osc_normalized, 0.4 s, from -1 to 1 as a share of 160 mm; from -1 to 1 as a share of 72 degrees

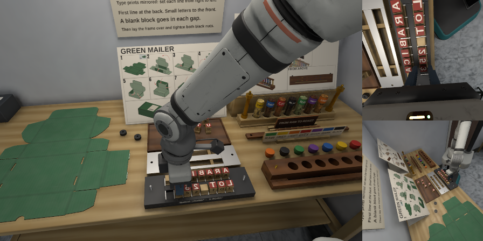R 458 82 62, 0 0 -100, -83 55 0, 27. Base. Camera 226 261 521, 60 -49 -63, -64 -77 -1

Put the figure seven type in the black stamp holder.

[0.259, -0.363, 0.068, 0.001, -0.003, -0.090, 0.51, 0.000, 0.000, 0.000]
